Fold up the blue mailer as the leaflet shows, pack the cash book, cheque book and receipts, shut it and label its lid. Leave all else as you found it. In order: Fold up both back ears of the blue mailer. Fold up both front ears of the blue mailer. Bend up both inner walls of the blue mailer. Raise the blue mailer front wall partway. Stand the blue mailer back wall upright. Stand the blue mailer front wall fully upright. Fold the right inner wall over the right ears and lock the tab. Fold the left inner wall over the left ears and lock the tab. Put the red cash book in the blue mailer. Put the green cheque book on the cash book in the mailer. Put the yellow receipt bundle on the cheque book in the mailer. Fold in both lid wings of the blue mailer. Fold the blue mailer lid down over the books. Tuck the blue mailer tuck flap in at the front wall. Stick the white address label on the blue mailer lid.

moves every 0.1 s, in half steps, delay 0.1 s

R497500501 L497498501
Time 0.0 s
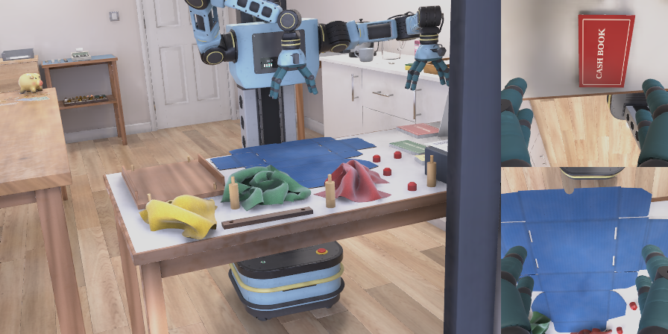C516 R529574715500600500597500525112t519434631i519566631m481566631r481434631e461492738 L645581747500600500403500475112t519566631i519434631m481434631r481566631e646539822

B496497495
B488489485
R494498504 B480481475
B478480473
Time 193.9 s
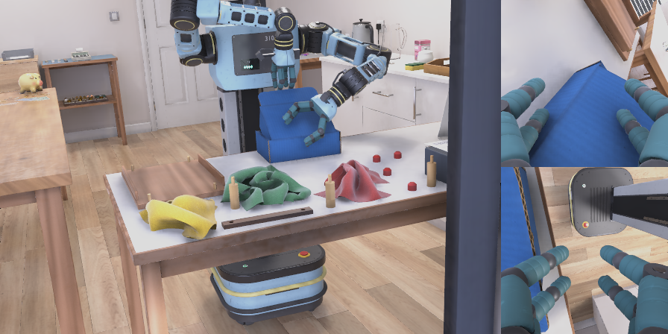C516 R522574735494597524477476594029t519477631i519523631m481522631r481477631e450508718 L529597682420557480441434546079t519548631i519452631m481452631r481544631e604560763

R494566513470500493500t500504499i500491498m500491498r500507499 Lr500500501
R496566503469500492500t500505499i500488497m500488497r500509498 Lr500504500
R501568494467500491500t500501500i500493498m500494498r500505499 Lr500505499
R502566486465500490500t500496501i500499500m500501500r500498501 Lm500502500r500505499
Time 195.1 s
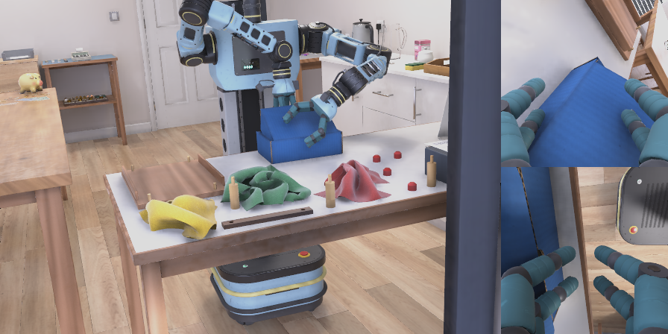C516 R523599731503599487476513596018t519483630i519518630m481518631r481485630e458504722 L529598682421557480441434547079t519548631i519452631m481449630r481550631e604560763

Ri500501500 Lm500512501r500497501
Rt500497500 Lm500512501
Ri500501500 Lr500496501
R500496496502500501500
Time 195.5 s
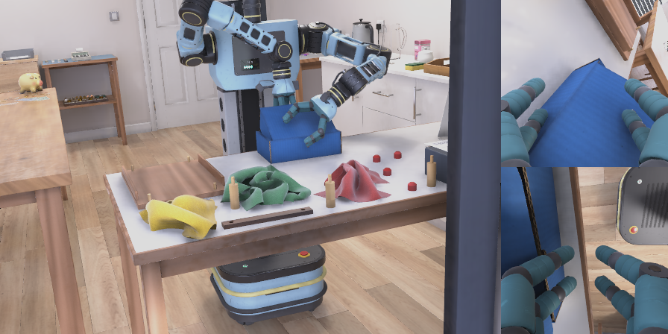C516 R523599731503599487476513596020t519482631i519519631m481519630r481483630e458504722 L529598682420557480441434546079t519548631i519452631m481451631r481550631e604560763

R505492480510500502500m500501500 L496500505500500500500
R507490468518500504500 L497500505498502499500r500495501
R507498468516500503500 L497500507494504499500
R503508479512500503500 L497502512488506497500r500495500
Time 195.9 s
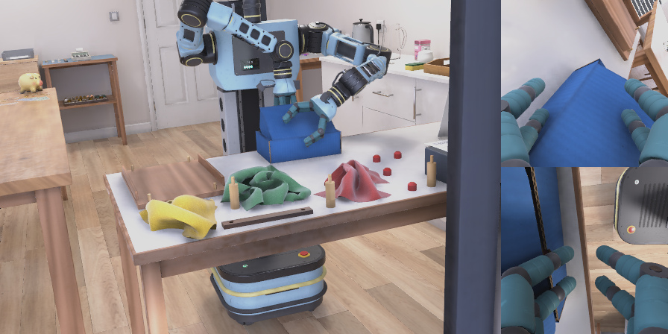C516 R524599729502600492476509597021t519482630i519519631m481520631r481483630e457506720 L529598682420557480441434547079t519548631i519452631m481452631r481550631e604560763

R500520491510500502500r500497500 L498504514482510496500r500494500
R498526499512500503500 L498506519478514496500
R497530505516500503500 L499508521473516496500m500507500r500494500
R496532509518502504500 L499510521469518494500
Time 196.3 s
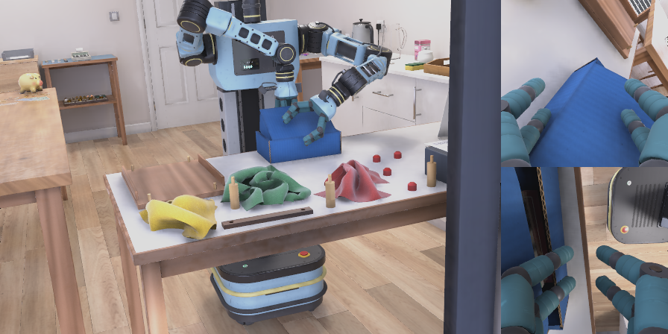C516 R524601727500600497476503597022t519482630i519519631m481520631r481482630e457510718 L529597683420556478442438553079t519548631i519452631m481455632r481549631e605561765

R496530513516502503500 L500510522468518493500m500506500
R495526515514502502500 L500512522470518493500m500505500
R493518523 L500512522470518493500
R489508532506500501500 L501514521472518493500m500504500
